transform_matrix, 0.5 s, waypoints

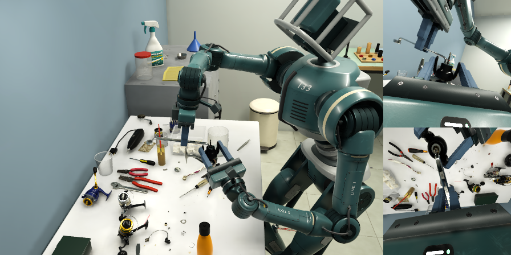R 506 47 1036, 12 -3 -99, 26 97 0, 12. L 426 71 1008, 23 -87 43, -97 -21 9, 56. Base. Camera 691 967 1609, -19 -85 -49, -97 23 -2
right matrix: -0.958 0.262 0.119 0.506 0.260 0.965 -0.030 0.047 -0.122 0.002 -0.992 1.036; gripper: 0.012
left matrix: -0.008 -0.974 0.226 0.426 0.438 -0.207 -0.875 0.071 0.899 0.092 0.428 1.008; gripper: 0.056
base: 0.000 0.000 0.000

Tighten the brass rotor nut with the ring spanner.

right matrix: -0.947 0.321 0.004 0.507 0.321 0.947 -0.005 0.041 -0.005 -0.003 -1.000 1.025; gripper: 0.000
left matrix: -0.008 -0.975 0.223 0.425 0.440 -0.204 -0.875 0.071 0.898 0.091 0.430 1.009; gripper: 0.046
